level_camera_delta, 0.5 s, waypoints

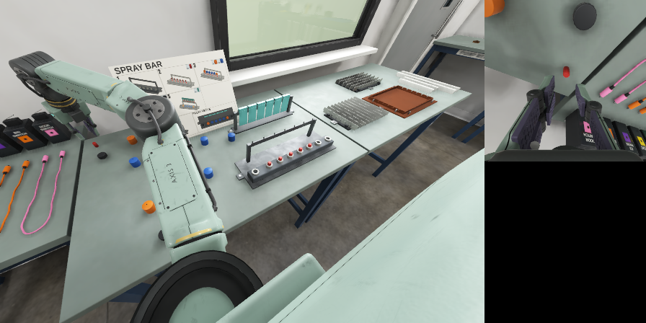R -586 378 486, -31 93 18, -51 -1 -86, 30. Base. Camera 454, 0 74 67, 100 0 0

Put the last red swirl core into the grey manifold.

R493546501502500501500 B500500500
